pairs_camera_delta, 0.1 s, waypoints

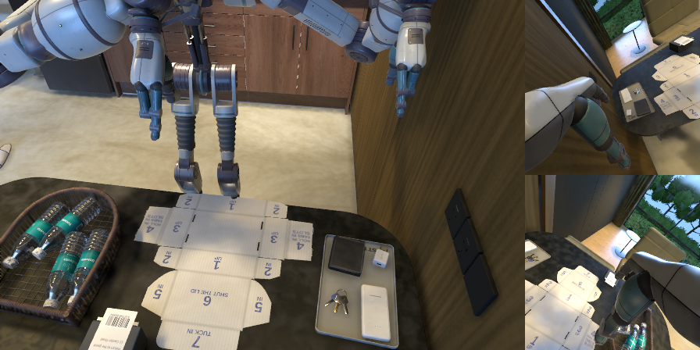R -224 -136 815, 0 72 70, -6 70 -72, 84, tips 21 -14 152, 22 126 154, 8 56 102. L 337 -204 922, 0 72 70, 7 -70 72, 85, tips 21 14 152, 22 -129 153, 8 -54 93. Base. Camera 910, 0 -72 -70

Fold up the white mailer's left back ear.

R: position x=+0 y=-1 z=+0 rotation rx=+0.0 ry=+0.1 rz=+0.1 grip=-1 thumb thumb_x=+0 thumb_y=+0 thumb_z=+0 index index_x=+0 index_y=+4 index_z=-1 middle middle_x=+1 middle_y=-1 middle_z=-8 | L: position x=+0 y=+0 z=-1 rotation rx=+0.1 ry=+0.1 rz=+0.0 grip=+1 thumb thumb_x=+0 thumb_y=+0 thumb_z=+0 index index_x=+0 index_y=+0 index_z=+0 middle middle_x=+0 middle_y=+0 middle_z=+0 | base forward=+0 left=+0 turn_left=+0.0
